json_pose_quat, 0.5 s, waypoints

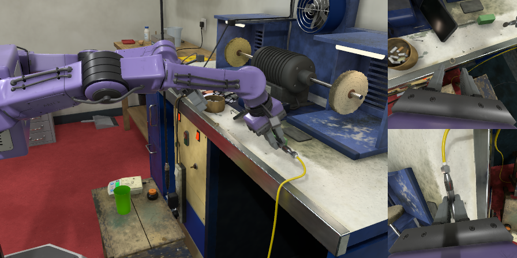R 764 -392 896, 51 0 -86, -86 1 -51, 15. L 674 -91 914, 52 -30 -80, -49 -87 1, 39. Camera 230 -1045 1301, 36 84 -41, 92 -40 1
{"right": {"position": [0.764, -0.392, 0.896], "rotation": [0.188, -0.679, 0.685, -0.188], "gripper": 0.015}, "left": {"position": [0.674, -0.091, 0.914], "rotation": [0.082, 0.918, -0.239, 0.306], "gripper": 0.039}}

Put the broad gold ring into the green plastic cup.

{"right": {"position": [0.770, -0.392, 0.885], "rotation": [0.189, -0.682, 0.682, -0.187], "gripper": 0.000}, "left": {"position": [0.685, -0.098, 0.902], "rotation": [0.083, 0.917, -0.239, 0.307]}}
